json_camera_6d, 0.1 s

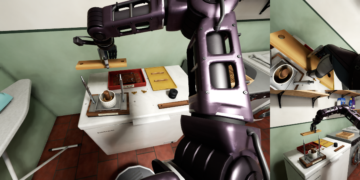R -129 -131 474, -3 69 72, -11 -72 68, 50, tips 12 9 104, 17 72 105, 3 72 105, -11 72 102, -23 69 92. Base. Head -30 46. Camera 572, 0 -69 -73
{"arm": {"position": [-0.129, -0.131, 0.474], "rotation": [-0.993, 0.060, -0.100, -0.112, -0.723, 0.682], "gripper": 0.050, "thumb": [0.012, 0.009, 0.104], "index": [0.017, 0.072, 0.105], "middle": [0.003, 0.072, 0.105], "ring": [-0.011, 0.072, 0.102], "little": [-0.023, 0.069, 0.092]}, "base": [0.000, 0.000, 0.000], "head": [-0.527, 0.811]}

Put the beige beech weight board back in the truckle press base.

{"arm": {"position": [-0.141, -0.102, 0.468], "rotation": [-0.994, 0.051, -0.101, -0.107, -0.722, 0.684], "gripper": 0.036, "thumb": [0.012, 0.037, 0.099], "index": [0.017, 0.057, 0.103], "middle": [0.003, 0.063, 0.104], "ring": [-0.010, 0.068, 0.101], "little": [-0.023, 0.069, 0.092]}, "base": [0.000, 0.000, 0.000], "head": [-0.527, 0.811]}
